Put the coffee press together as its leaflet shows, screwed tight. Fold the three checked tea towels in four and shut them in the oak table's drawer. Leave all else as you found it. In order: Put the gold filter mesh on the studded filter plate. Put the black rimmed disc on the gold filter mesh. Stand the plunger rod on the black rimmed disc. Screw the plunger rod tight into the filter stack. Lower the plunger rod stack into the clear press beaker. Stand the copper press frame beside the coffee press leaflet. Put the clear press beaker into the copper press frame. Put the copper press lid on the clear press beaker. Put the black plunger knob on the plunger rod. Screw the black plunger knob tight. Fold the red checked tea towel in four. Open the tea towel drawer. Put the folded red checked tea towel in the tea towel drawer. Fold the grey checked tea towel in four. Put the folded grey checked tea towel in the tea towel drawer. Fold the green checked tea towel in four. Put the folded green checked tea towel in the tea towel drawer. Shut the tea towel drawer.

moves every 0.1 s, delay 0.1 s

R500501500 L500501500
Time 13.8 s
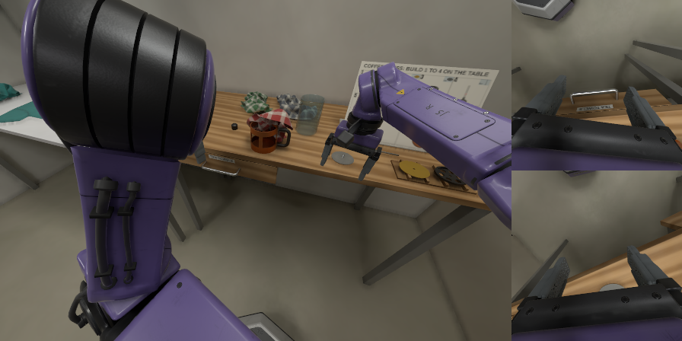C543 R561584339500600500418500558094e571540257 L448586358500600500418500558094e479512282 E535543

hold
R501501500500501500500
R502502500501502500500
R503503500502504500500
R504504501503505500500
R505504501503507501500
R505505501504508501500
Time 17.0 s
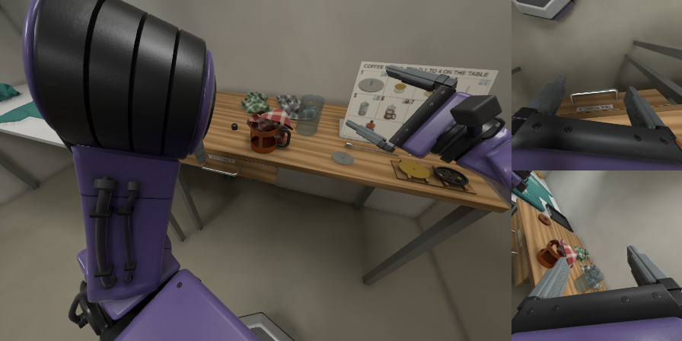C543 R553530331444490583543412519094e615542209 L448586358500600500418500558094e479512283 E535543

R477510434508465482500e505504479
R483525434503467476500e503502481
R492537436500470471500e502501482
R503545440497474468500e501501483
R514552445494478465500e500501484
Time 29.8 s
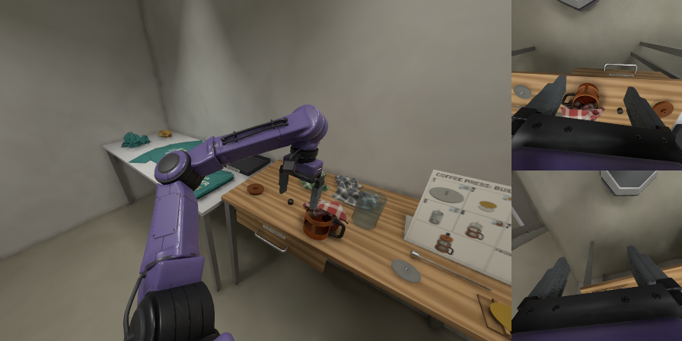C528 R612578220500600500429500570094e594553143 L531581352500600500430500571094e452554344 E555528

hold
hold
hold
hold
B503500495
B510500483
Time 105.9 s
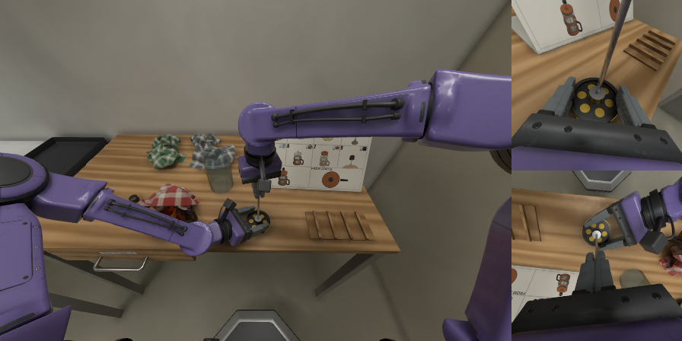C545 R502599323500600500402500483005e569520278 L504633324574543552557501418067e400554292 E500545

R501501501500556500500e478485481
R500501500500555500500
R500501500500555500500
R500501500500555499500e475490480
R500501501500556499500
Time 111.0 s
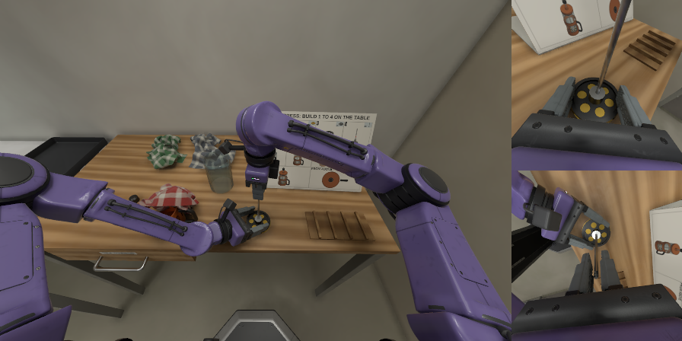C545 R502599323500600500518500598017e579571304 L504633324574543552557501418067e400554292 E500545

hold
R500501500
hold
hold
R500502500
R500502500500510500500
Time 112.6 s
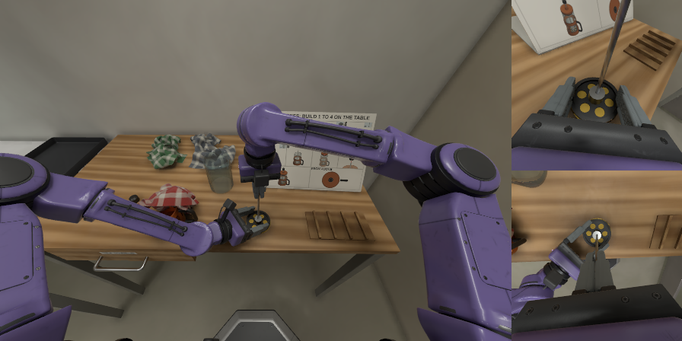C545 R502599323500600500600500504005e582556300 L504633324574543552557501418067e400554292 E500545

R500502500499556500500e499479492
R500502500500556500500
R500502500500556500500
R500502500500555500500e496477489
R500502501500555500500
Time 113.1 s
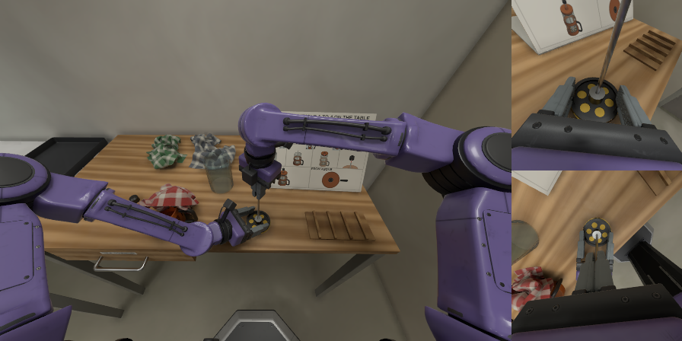C545 R502599323500600500570500429005e582546296 L504633324574543552557501418067e400554292 E500545

R500502501500555500500e494480489
R500502501500556500500
R500501501500556499500e492479488
R500501501500556499500
R500501501500555499500
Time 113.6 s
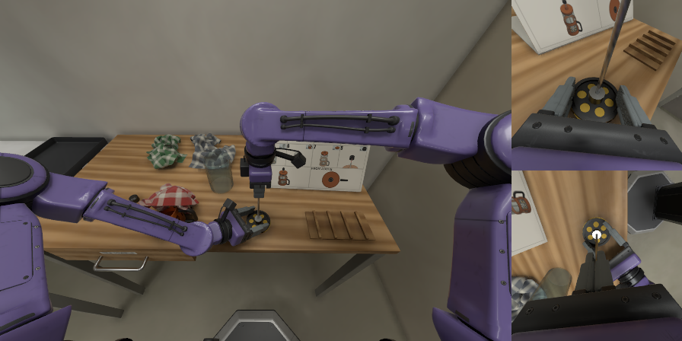C545 R502599323499600500494500400005e580536291 L504633324574543552557501418067e400554292 E500545

R500501500500555500500e489477484
R500501500500556500500
R500501500500556499500e486480484
R500501500500556499500
R500501500500555499500
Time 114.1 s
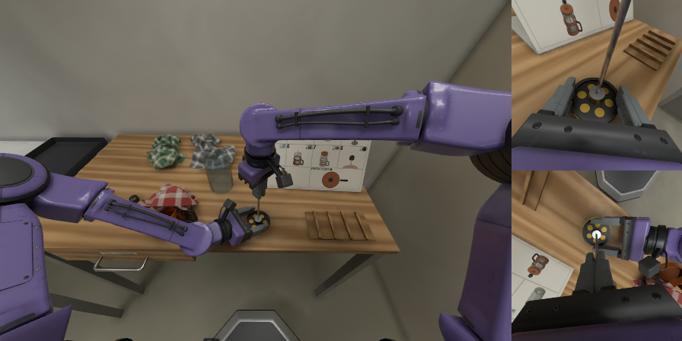C545 R502599323500600500422500438005e575526284 L504633324574543552557501418067e400554292 E500545

R500501500500555500500e482481482
R501501501500555500500
R500501501500556500500
R500501501500556500500e478485480
R500501500500556500500
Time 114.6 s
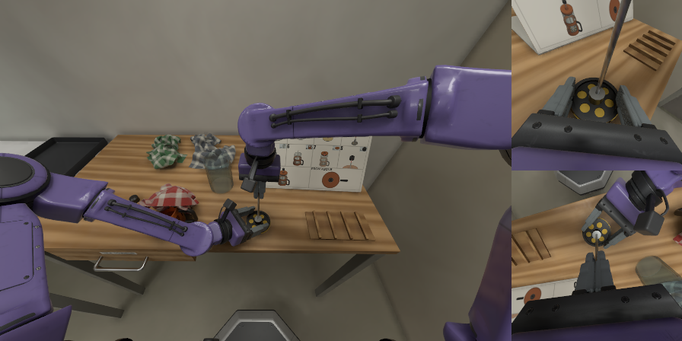C545 R502599323500600500401500516005e567518276 L504633324574543552557501418067e400554292 E500545

R500501501500555500500
R500501501500555500500e476489480
R500501501500555499500
R501501501501556499500
R501501501501556499500e474493480
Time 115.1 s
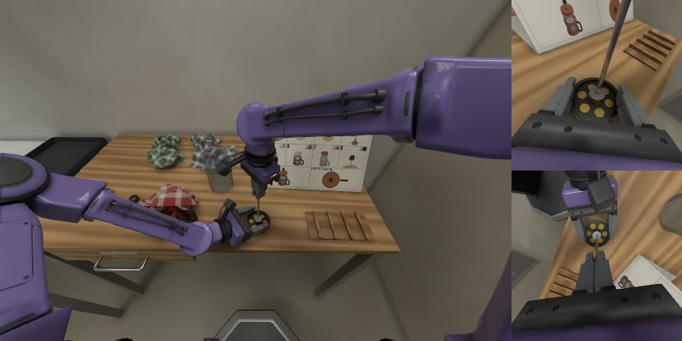C545 R502599323499600499439500579005e557513268 L504633324574543552557501418067e400554292 E500545

R501501501501546499500
R501501501501527499500
hold
R501501501500502499500
hold
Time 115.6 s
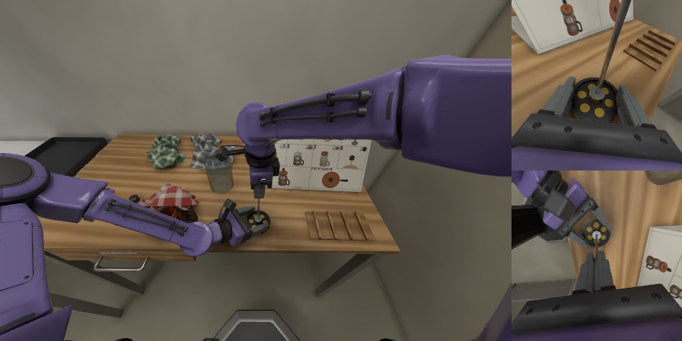C545 R502600323500600500492500600005e549511262 L504633324574543552557501418067e400554292 E500545

hold
hold
R500501500501500500512
hold
R500501500
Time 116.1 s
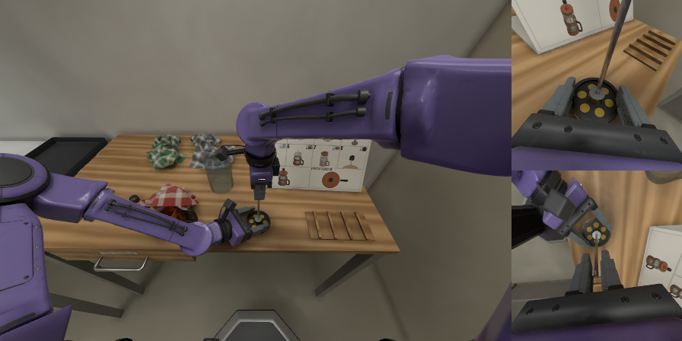C545 R502599323500600500492500600017e549511262 L504633324574543552557501418067e400554292 E500545

hold
R500501500500488499500
R500501500500467499500
R500501500500447500500
R501501501499436500500e531509524
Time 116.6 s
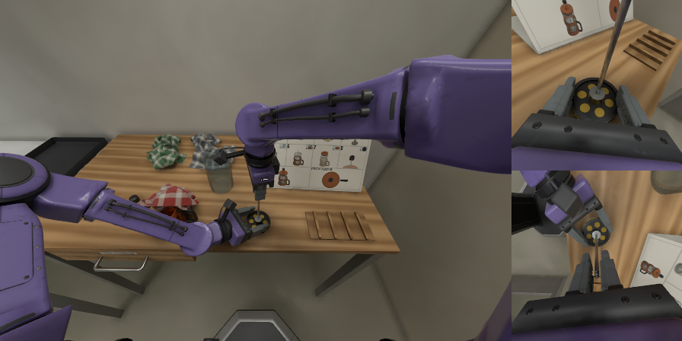C545 R502599323500600501471500596017e551511263 L504633324574543552557501418067e400554292 E500545

R501502501499433500500
R501502501500433500500
R500501500500433500500e529515525
R500501500500433500500
R500501500500433500500
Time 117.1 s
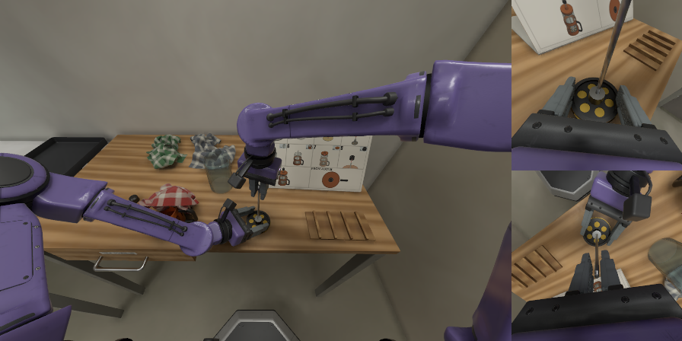C545 R502599323500600500407500537017e563516273 L504633324574543551557501418067e400554292 E500545

R500502501500434500500e524522524
R500501500500434500500
R500501500500434500500
R500501500500433500500e518525521
R500502500500433500500
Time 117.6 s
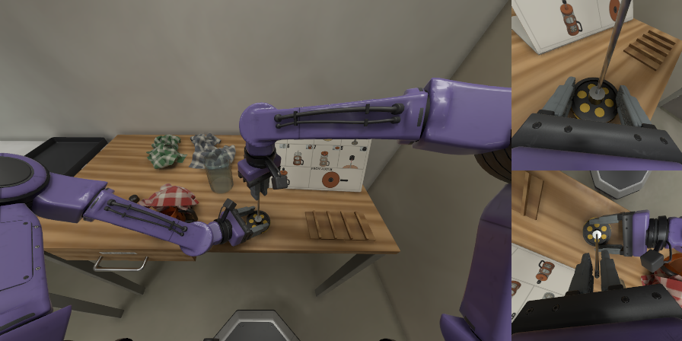C545 R502599323500600500425500434017e574525283 L504633324574543552557501418067e400554292 E500545

R500502500500433500500e515528521
R500501501500434500500
R500501500500434500500e510528518
R500501501500434500500
R500502500500433500500e507529516
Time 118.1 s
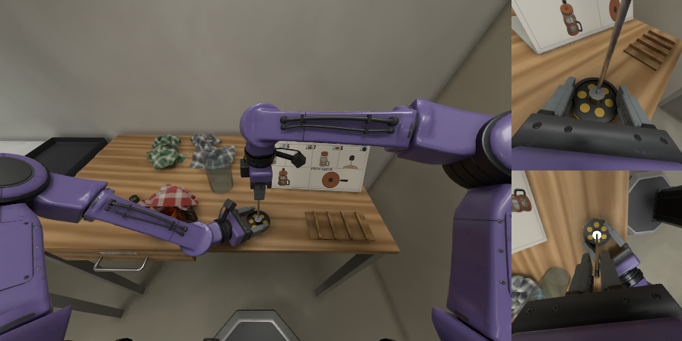C545 R502599323500600500515500401017e580536291 L504633324574543552557501418067e400554292 E500545

R500501500500433500500
R500501500500433500500e504529514
R500501500500433500500
R500502501500433500500e501529512
R500502500500434500500
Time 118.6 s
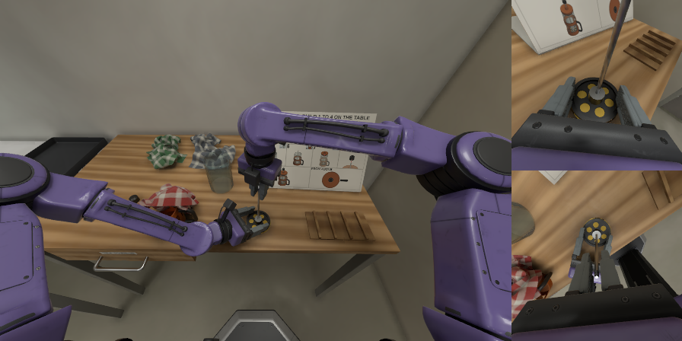C545 R502599323500600500592500460017e582548297 L504633324574543552557501418067e400554292 E500545

R500502500500434500500e499530511
R500501500500433500500
R500501500500433500500e498531509
R500501500500433500500
R500502500500434500500e495531507
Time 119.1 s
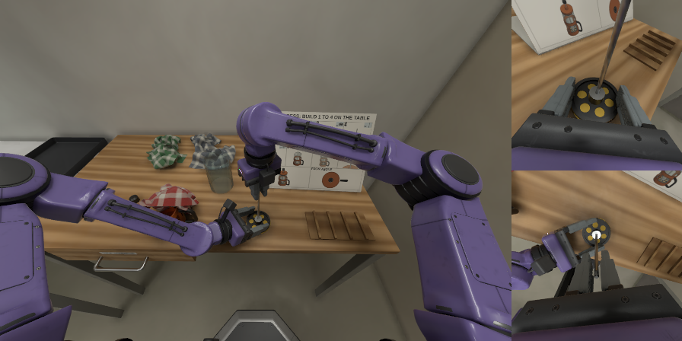C545 R502599323500600500583500556017e582561302 L504633324574543552557501418067e400554292 E500545

R499502500500433500500
R499502501500445500500
R500501501500467500500
R500501501500487500500
hold
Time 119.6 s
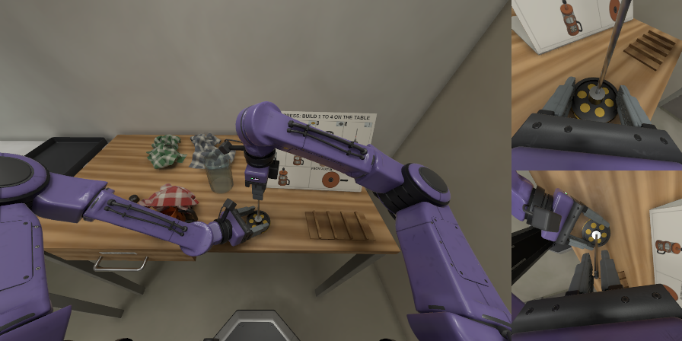C545 R502599323500600500519500598017e579571304 L504633324574543552557501418067e400554292 E500545

R500501500500500500483
hold
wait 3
R500502500
R500502500500510500500
R500502500500528500500e504491498
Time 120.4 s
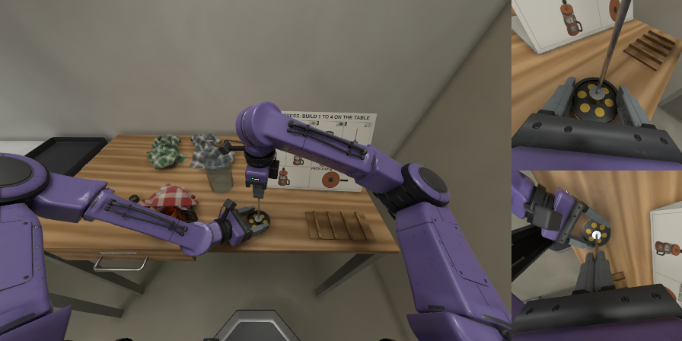C545 R502599323500600500518500598005e579571304 L504633324574543552557501418067e400554292 E500545

R500502500500544500500
R500502500500553500500e505480496
R501502501500555500500
R501502501500556500500
R501502500500556499500e502476494
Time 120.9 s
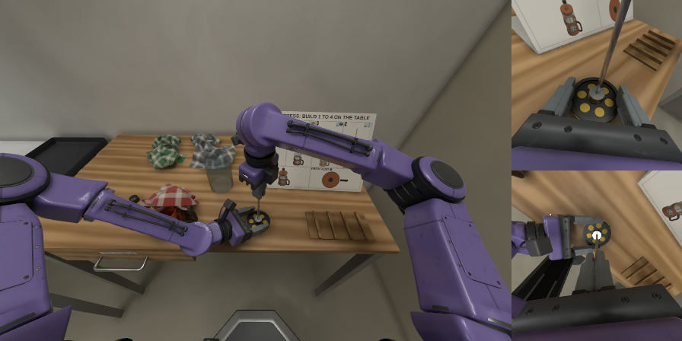C545 R502600323500600500570500572005e581565303 L504633324574543552557501418067e400554292 E500545

R500502500500556499500
R500502500499555500500
R500502500499555500500e501476492
R500502500499556500500
R500502500500556500500e499478491
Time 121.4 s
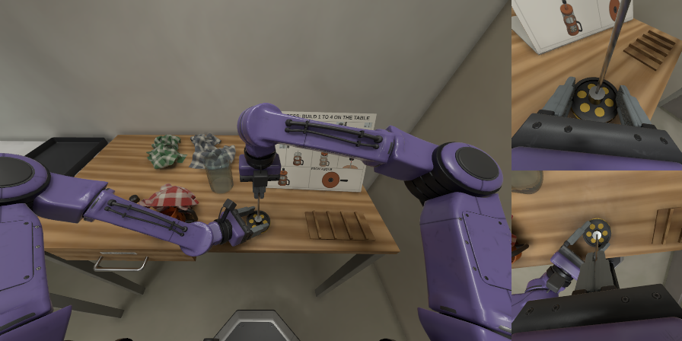C545 R502600323500600500600500496005e582554300 L504633324574543552557501418067e400554292 E500545

R500502500500556500500
R500502500500555500500
R500502500499555500500e496478490
R500502501499556500500
R500501501500556500500e495479489
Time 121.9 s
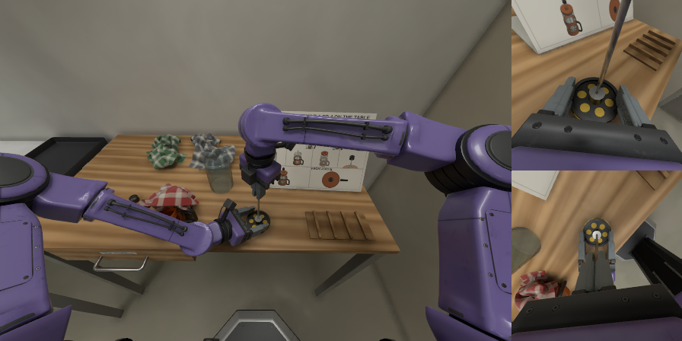C545 R502599323500600500564500423005e582544295 L504633324574543552557501418067e400554292 E500545

R500501501500556500500
R500501500500555500500
R500501501500556500500e492478486
R500501501500556500500
R500501501500556500500
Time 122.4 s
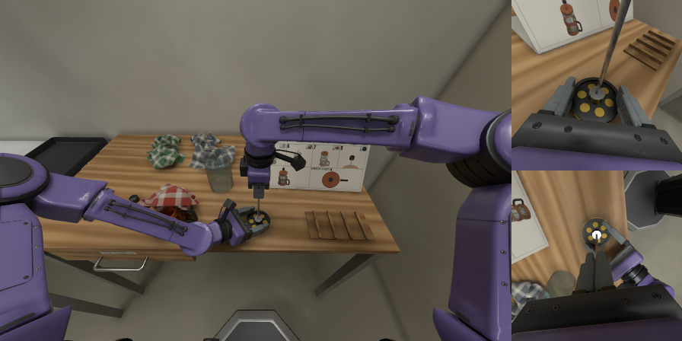C545 R502600323500600500486500401006e579534290 L504633324574543552557501418067e400554292 E500545

R500501501500556500500e488479485
R500501500500556500500
R501501500500556500500
R501501500500555500500e484480482
R501501500500555500500
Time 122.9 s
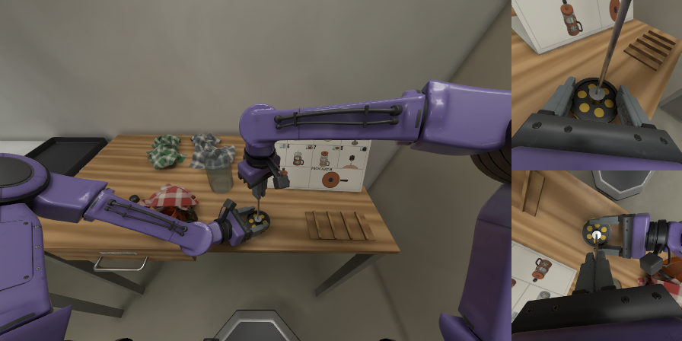C545 R502600323500600500417500444005e573525283 L504633324574543552557501418067e400554292 E500545

R500501501500555499500
R500501501500556499500e479484481
R500501501500556499500
R501501500500556500500
R501501500500556500500
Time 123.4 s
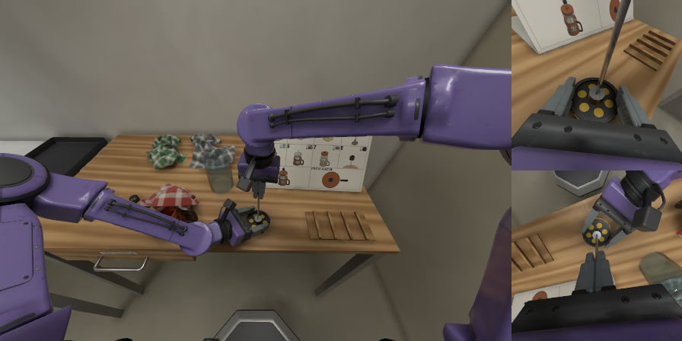C545 R502600323500600500403500524006e565517275 L504633324574543552557501418067e400554292 E500545

R501501500500556499500e476489480
R500501500500556499500
R500501501500555499500
R500501501500555500500
R500501501500545500500e480496485
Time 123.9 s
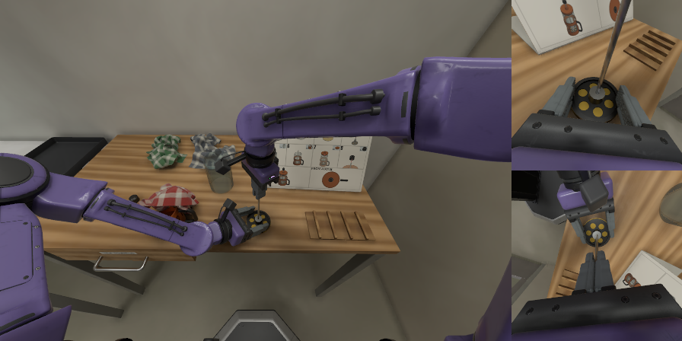C545 R502600323500600500453500588005e554512266 L504633324574543552557501418067e400554292 E500545

R500501500501528500500
hold
hold
hold
R501501501500500500531
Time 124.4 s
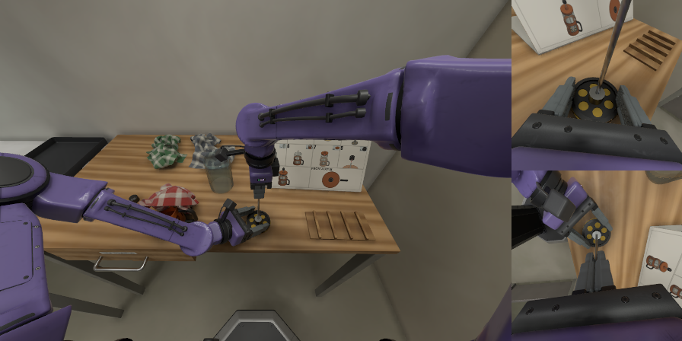C545 R502600323500600500492500600005e549511262 L504633324574543552557501418067e400554292 E500545

hold
hold
R500501500
R501501500
R511503501499497503500
R522506503499494506500
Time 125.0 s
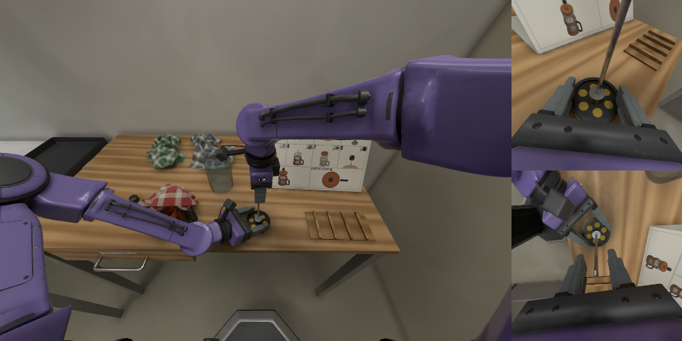C545 R502600323500600500492500600036e549511262 L504633324574543552557501418067e400554292 E500545

R531508504498491509500
R534508505498490510500
R534508505498490510500
R531509505498490510500e545507509
R519513504497490511500e541512516
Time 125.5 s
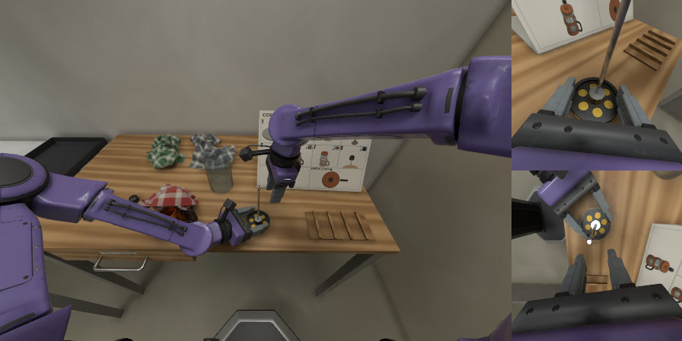C545 R514602324488599497481500598036e564511264 L503633324574543552557501418067e400554292 E500545

R505517504495491514500
R494520503493491516500
R491521504492492516500
R491520503492491516500
R491520503492492517500
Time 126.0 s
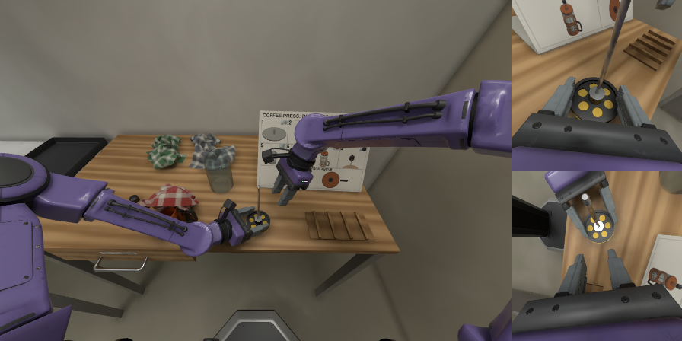C545 R517609326469594487467502594036e579519274 L504633324574543551557501418067e400554292 E500545

R490520502493491517500
R491520503493492517500
R491520503493491517500
R492520503492491517500
R492519503492491517500
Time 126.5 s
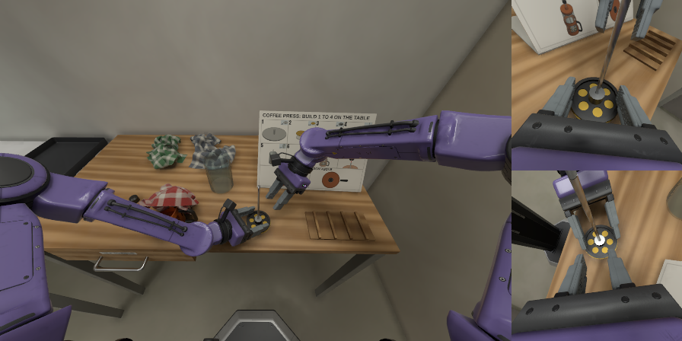C545 R513617327450582472454503589036e588533285 L504633324574544551557501418067e400554292 E500545

R491519502493492517500
R489519498494495514500
R486519494495498510500
R484518490496499507500
R484518489496500505500
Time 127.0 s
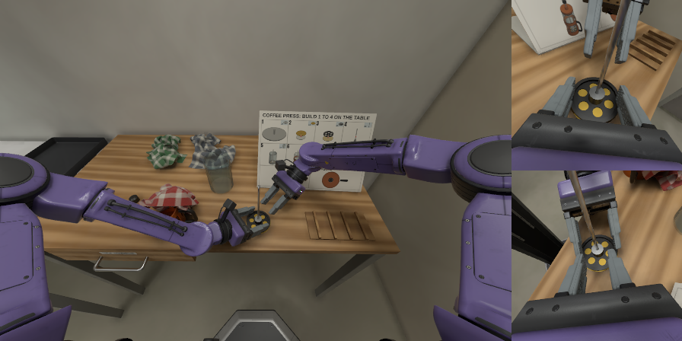C545 R509625327437565458445500583036e590548294 L504633324574544551557501418067e400554292 E500545

R484518489496500505500
R485517490496501505500
R488514492
R491511494499500502500
R494508496
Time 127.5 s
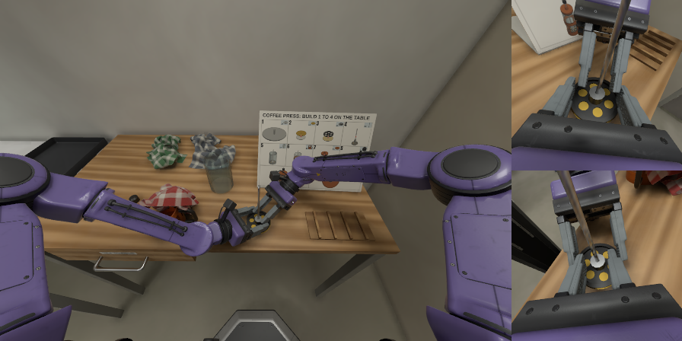C545 R502632322432558455445501583036e589555297 L504633324574543551557501418067e400554292 E500545

R495507497
hold
hold
hold
R500501500500500500464 L500504500
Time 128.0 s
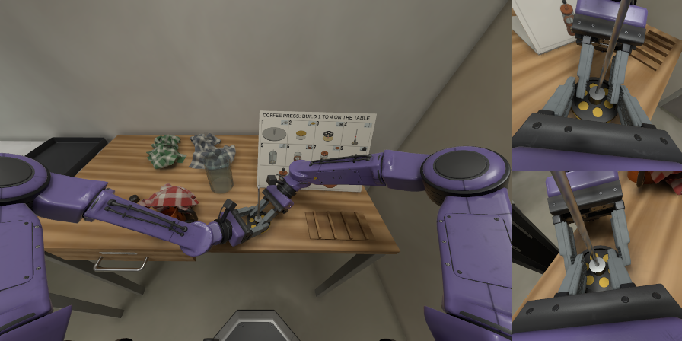C545 R500634321432558454444500583036e588556298 L504633324574543552557501418067e400554292 E500545

hold
hold
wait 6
R500501500500503500500
R500501501500506500500e509501496
R500501501500509500500
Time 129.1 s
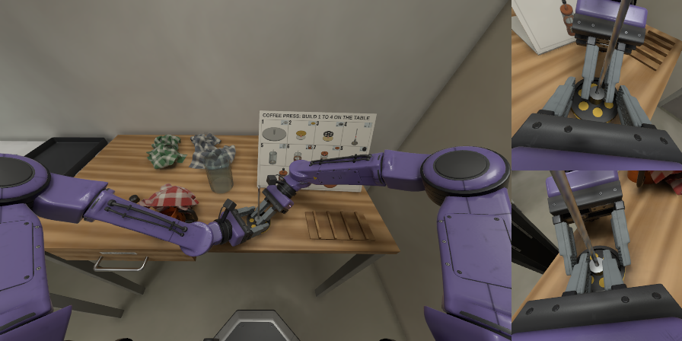C545 R500634321432558455445500583023e588556298 L504633324574543551557501418067e400554292 E500545

R500501501500509500500
R500501501500509500500
R499501501500509500500
R499501501500509500500
R499501501500509500500
